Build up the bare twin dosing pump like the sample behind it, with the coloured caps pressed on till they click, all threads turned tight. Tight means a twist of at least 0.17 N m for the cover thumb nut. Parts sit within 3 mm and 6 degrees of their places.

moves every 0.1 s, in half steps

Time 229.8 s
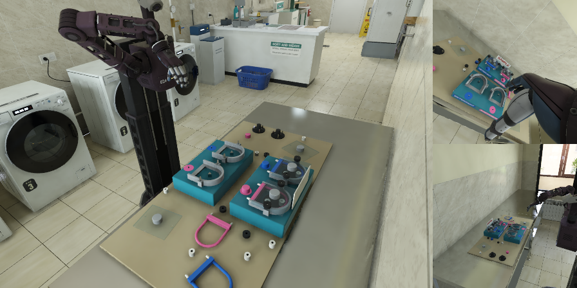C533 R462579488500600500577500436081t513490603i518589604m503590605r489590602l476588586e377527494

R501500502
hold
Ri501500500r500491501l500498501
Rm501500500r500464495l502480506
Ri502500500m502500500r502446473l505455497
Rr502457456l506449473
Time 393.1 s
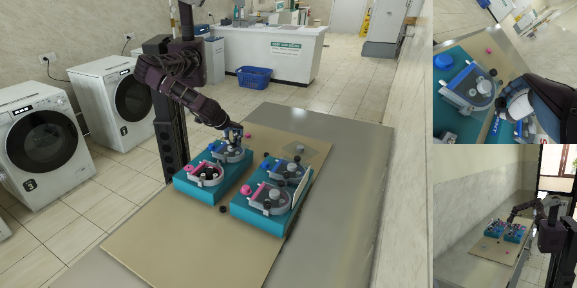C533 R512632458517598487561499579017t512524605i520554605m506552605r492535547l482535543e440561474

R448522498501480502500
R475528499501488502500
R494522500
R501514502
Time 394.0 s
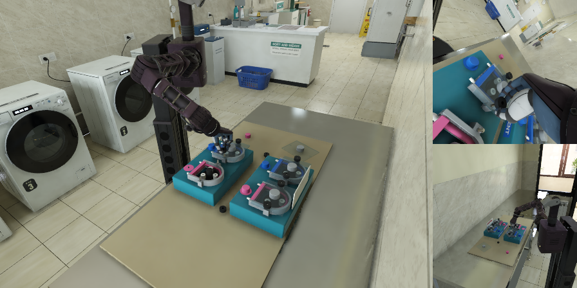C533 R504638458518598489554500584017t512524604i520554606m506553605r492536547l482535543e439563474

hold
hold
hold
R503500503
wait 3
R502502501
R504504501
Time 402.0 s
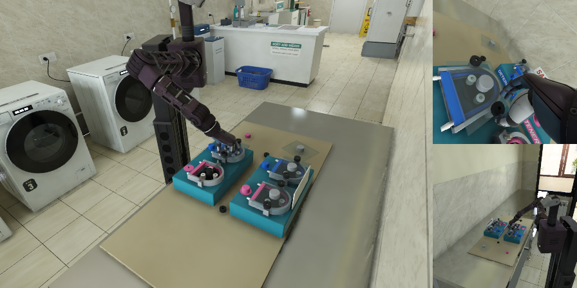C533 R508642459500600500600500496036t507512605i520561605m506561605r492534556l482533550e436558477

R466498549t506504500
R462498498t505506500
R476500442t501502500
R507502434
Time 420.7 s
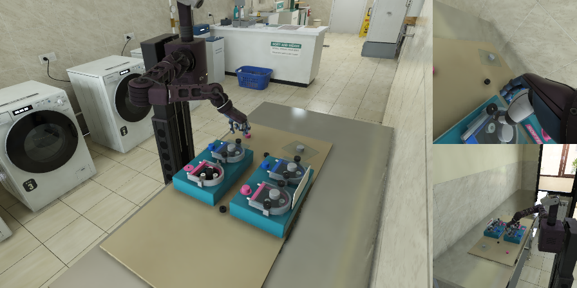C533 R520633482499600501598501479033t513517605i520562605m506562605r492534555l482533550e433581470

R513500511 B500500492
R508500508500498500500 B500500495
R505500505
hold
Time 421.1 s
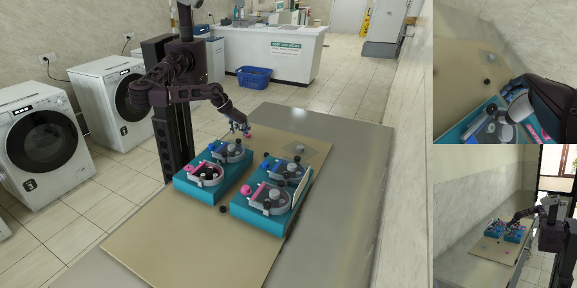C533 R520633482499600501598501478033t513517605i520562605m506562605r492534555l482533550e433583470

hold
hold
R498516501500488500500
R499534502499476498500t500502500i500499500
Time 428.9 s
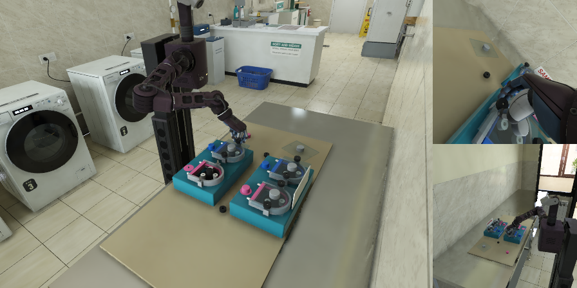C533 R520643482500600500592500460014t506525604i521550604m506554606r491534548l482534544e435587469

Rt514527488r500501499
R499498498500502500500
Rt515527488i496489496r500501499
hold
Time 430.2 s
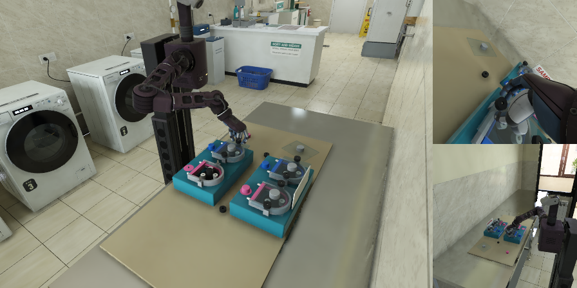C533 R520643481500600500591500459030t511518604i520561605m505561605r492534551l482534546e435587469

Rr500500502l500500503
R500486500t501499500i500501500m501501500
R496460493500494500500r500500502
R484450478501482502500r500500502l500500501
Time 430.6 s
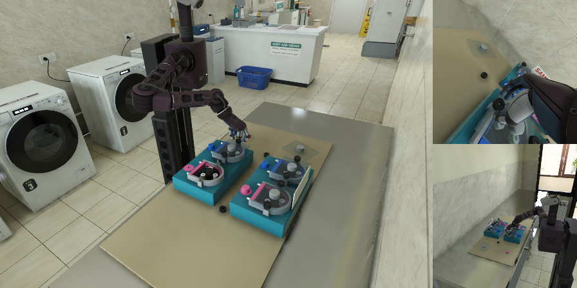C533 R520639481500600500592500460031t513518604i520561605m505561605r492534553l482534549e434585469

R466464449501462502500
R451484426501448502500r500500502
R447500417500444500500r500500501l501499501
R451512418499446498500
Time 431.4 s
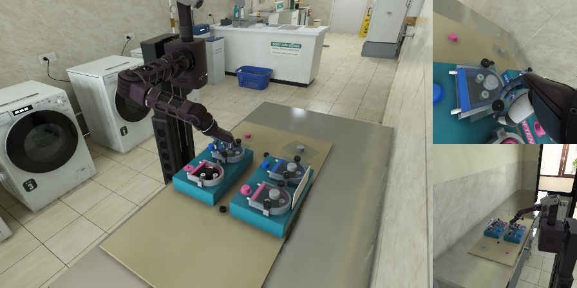C533 R505641458500600500599500516032t513517604i520562605m506561605r492534556l482533550e424574473

R499514504
R501506504
hold
hold
Rm500499500
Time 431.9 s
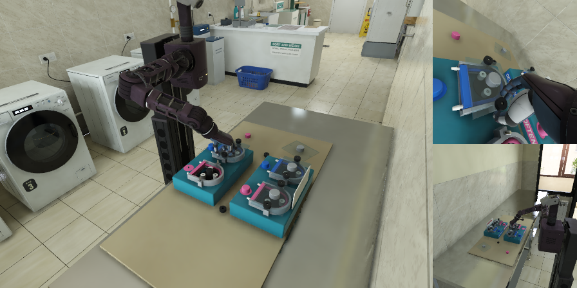C533 R505643458500600500599500517032t513517604i520562605m506561605r492534556l482533550e424575472

R501500504498500501500t500504500i500496500m500495500
R501502504
Ri500496500m500495500
R501500502t500503500i500496500m500495500
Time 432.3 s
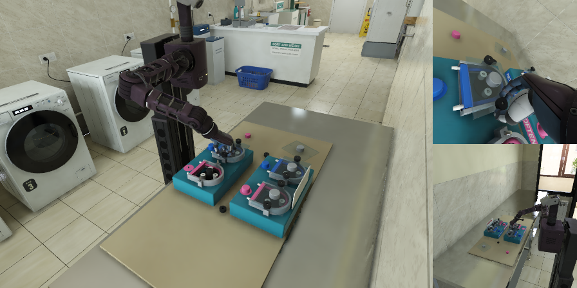C533 R505643458500600499599500517023t513521604i520557605m506556605r492534556l482533550e424575472

Ri500496500m500495500
R501498502500504500500t500503501i500496500m500495500
R501500502500528500500t500498501i500496500m500501500
R499500502498554501500t500501500i500499500m499498499
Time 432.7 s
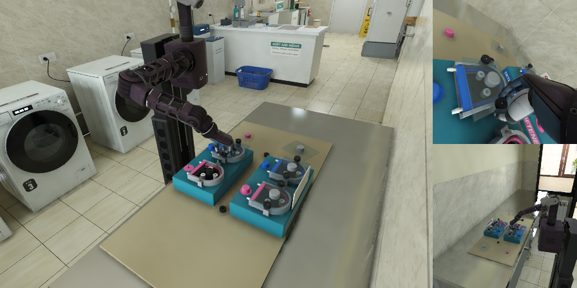C533 R505643458500600500600500510020t513521605i520554605m506554606r492534556l482533550e424574473

R499500502500568500500t501514496i499495498m499492497r500500499l500500499
R501500504500570500500t502524491i498489496m499487494r500500497l500500498
R501500502500572500500t503527489i498486495m499484493
R500498500499576498500m499483492l501500498
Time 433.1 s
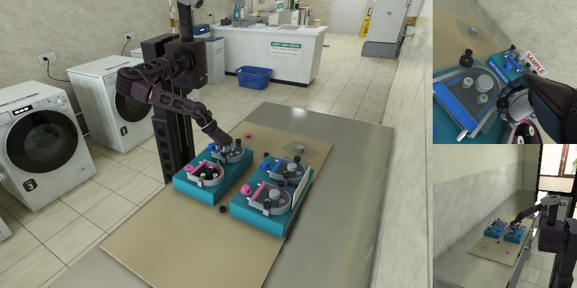C533 R505643458499600500591501458015t509525603i521551604m505555606r492534553l482533548e422572473

R499498498499580498500t507526490m499481492r500500498l501500498
R501498498498582499500r500500498
R499496498498566499500t511525490r500500498l500500498
R499496496498538499500t514525489m501482491r500500498l500500498
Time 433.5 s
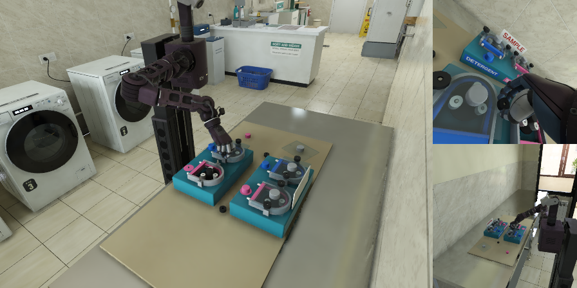C533 R506643459500600499561499421012t503527603i521548604m504554606r492533551l483533546e426577472

R497496497500514500500t517525490m501481491r500500498
Rt519526489r500500498l500501498
hold
Rt513521493i497491497m495485493
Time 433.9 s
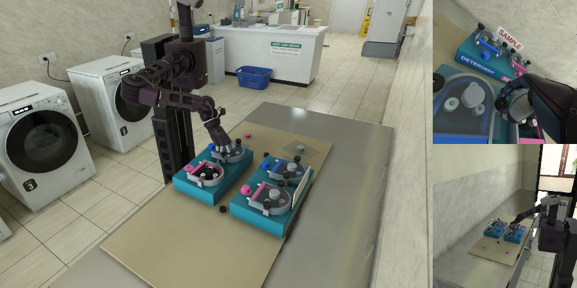C533 R505643458500600499559499419014t506526603i522551605m510553606r492533549l482534544e426578471

Rt504507498i499497499m498495498l500499501
Rt499499500i500501500m500501500r500500501
Rt499497500i500503500m502503500
Rt500495500i500504500m502504500
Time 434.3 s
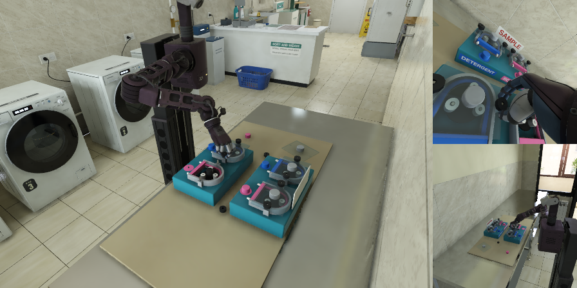C533 R505643458500600499559499419019t504523603i522553605m510556606r492533549l482533545e426578471

Rt505493500i500508500m499507499r500500502l500500502
R501500502t506495501i499507500m497505499l500500503
Rt506498501i498504500m497502499r500501504
Rm497500500
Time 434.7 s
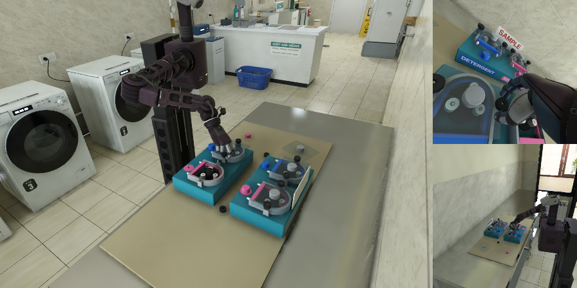C533 R505643458500600499559499419031t511518604i520560605m508561605r492534553l482533548e426578471

Rt502501500m498499500r500501503l501500501
R501494504m498499500r500500502l500500501
R508472506500498500500t501500500l500500502
R520450511500494500500t501493500i500507500m499506500
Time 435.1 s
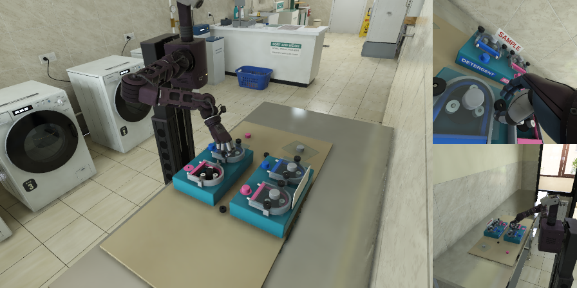C533 R506639458500600500559499420030t512518604i520560605m505561605r492534555l482533549e426577471

R557454526500480500500t501491500i500509500m500509500
R594474543500464500500
R618498553501456502500e588568482
R625514555500454500500m500501500e601564489
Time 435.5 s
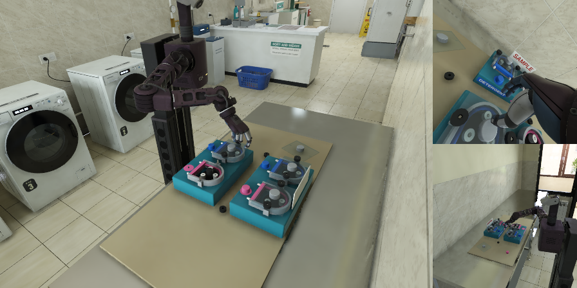C533 R524635466499600500577500436047t513510604i520569605m505569605r492534555l482533550e437586469

R625520557500452500500
R623522558499452498500
R623522558499452498500
R621524558499452498500
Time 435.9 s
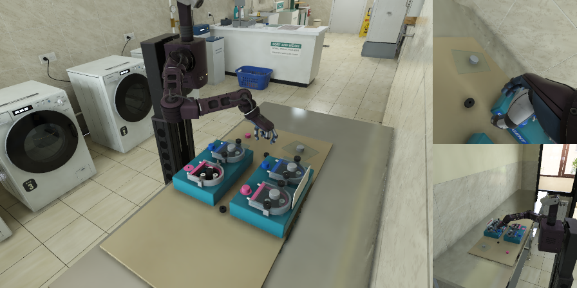C533 R550640477500600500594500465047t513510604i520569605m505569605r492534555l482533550e459598470

R621524556500454500500
R620524554498454501500
R620524554499454498500
R618524555499454498500
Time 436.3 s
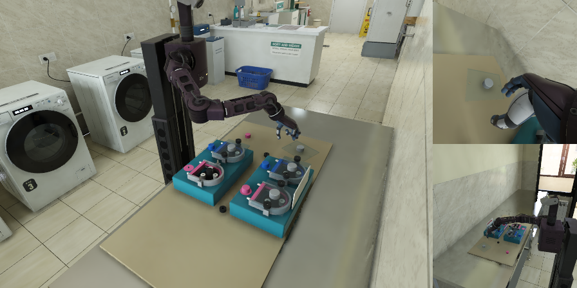C533 R574645488499600500600501498047t513510604i520569605m505569605r492534555l482533550e483603477

R604524548499460498500
R588526542499466498500
R557532528499474498500
R529534515499482498500
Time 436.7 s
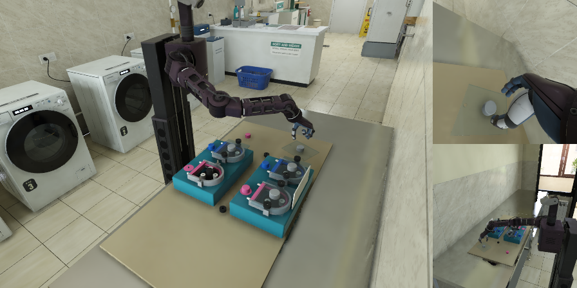C533 R590650495499600500598501520047t513510604i520569605m505569605r492534555l482533550e501604490

R509528504
R502520499
R500510500
R499504502
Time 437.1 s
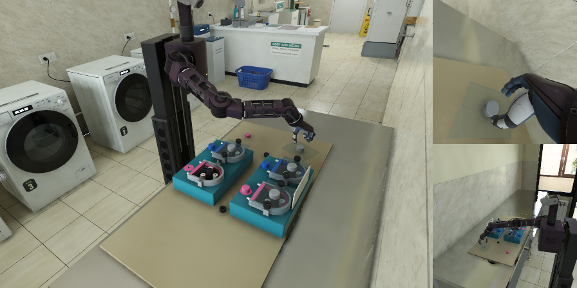C533 R591654495500600500598500522047t513510604i520569605m505569605r492534555l482533550e503606492

hold
hold
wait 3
R497498503
hold
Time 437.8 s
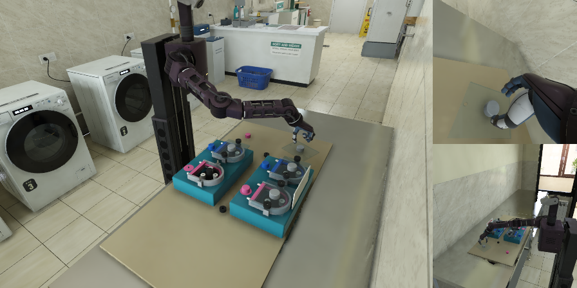C533 R591654495500600500598500522047t513510604i520569605m505569605r492534555l482533550e502606492

hold
hold
R499514502
R499530502
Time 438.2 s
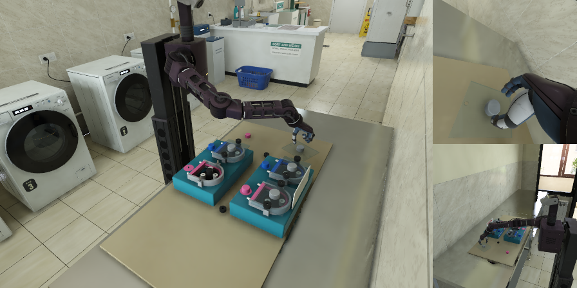C533 R591656495500600500598500522047t513510604i520569605m505569605r492534555l482533550e502607492

R499538502
R499536502500500500500t500506500i500495500m500495500
R498528501
R499518502i500495500m500495500
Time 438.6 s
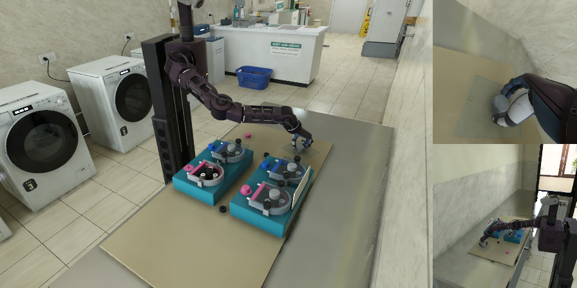C533 R591663495500600500598500522038t513514604i520565605m505565605r492534555l482533550e503610494

Rt500504500i500496500m500495500
R499502502t500503500i500496500m500495500
Rt500503500i500496500m500495500
Rt500504500i500496500m500495500
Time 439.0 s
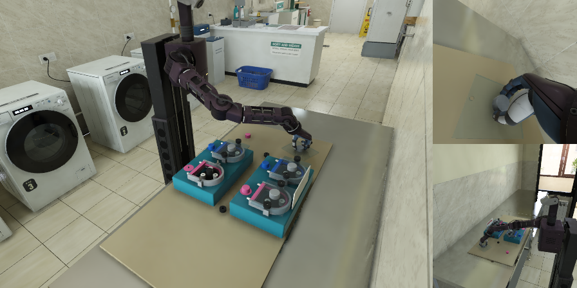C533 R591664495500600500598500522029t513518604i520560605m505559605r492534555l482533550e503610495

Ri500496500m500501500
Rt499500500i500501500m500499500
Rt500504499i500499500m500497499l500500499
Rt500506499m500496499r500500497l501500498
Rt500504499m500497499
Rt500505499i499497499m500497499l501500498
Rr499500498l500500498
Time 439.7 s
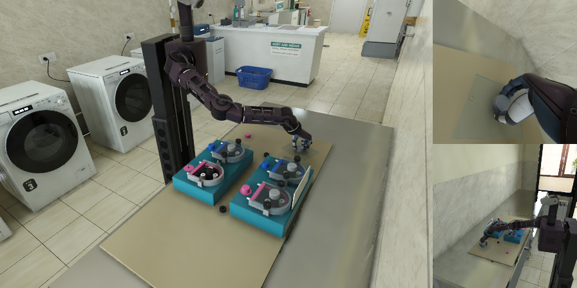C533 R591664495500600500598500522028t513519604i520559605m505559605r492534552l483533548e503610495

R499482502m500496499
R499452502i500498500r500501498l500501499e495476481
R486418493500506500500l500501499e481464460
R464394481500518500500t501506499l500501499e457456439
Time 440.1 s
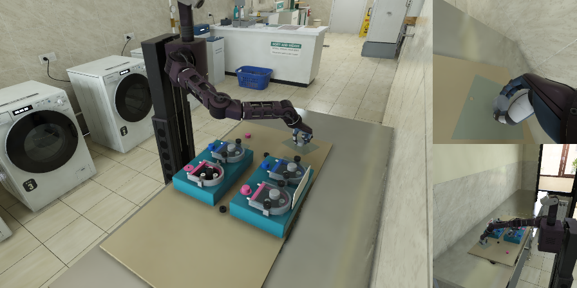C533 R589653494500600500598500519028t513518604i520559605m506559605r492535550l482534546e501606491

R432398462500528500500t501507499r500501499l500501499
R405426447500534500500i500497499r499501498l500501499
R387454435500538500500
R379470429501540502500l500500499
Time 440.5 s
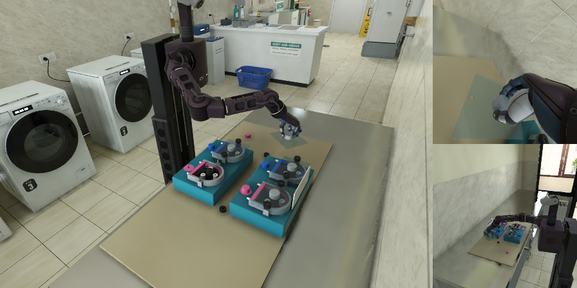C533 R570639483500600499600500495028t513519604i520559605m506559605r491536549l482535545e483600477

R379476429502540501500t500507499i499497500
R379478429501540502500
R378480431500538500500
R377480430500538500500
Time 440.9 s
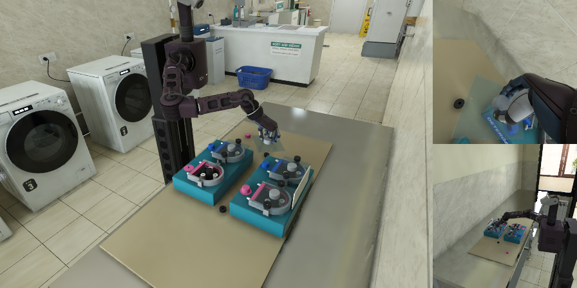C533 R546635468500600500595500468028t513519604i520559605m506559605r491536548l482534544e459595469

R377480430501538502500
R380478431501540502500
R379478429501540502500
R379478429501540502500
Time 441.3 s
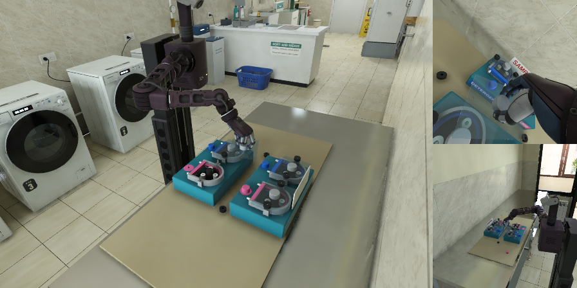C533 R521631454500600500582500443028t513519604i520559605m506559605r491536548l482534544e436584469

R382480430500538500500
R382482430500538500500
R389488433499536502500e432448531
R404500443499532502500
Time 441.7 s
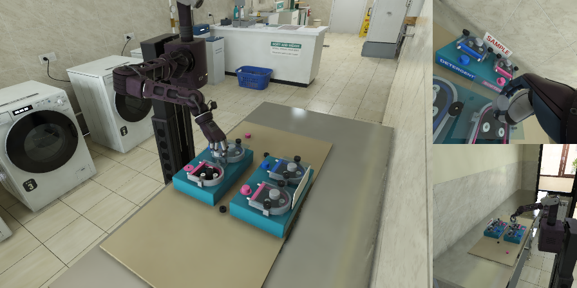C533 R497628440500600500565500424028t513519604i520559605m506559605r491536548l482534544e420571475

R431518461500524500500
R466536482500516500500
R493538496
R502530501
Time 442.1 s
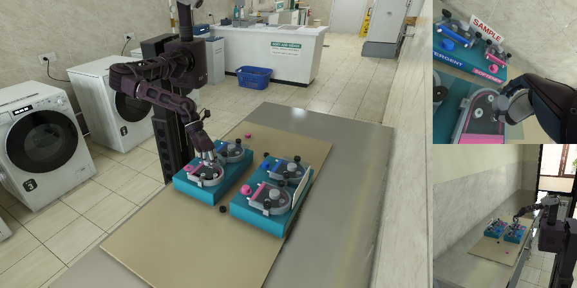C533 R491635436500600500557500418028t513519604i520559605m506559605r491536548l482534544e416569477

R502514501
R501506502
hold
hold
R503498503500502500500
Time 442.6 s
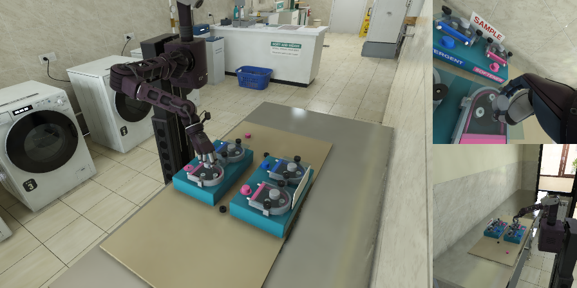C533 R491636436500600500557500418028t513519604i520559605m506559605r491536548l482534544e417570476

hold
hold
hold
hold
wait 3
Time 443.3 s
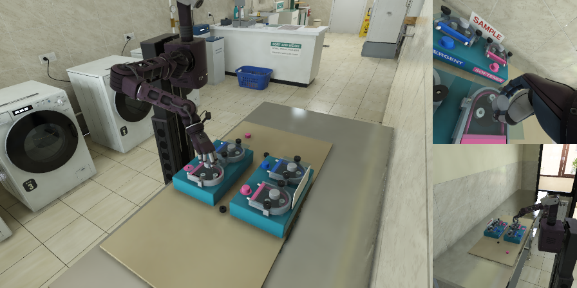C533 R491636436500600500557500418028t513519604i520559605m506559605r491536548l482534544e417570476

R502504501501498502500
R502508501
R502510501
R502510501
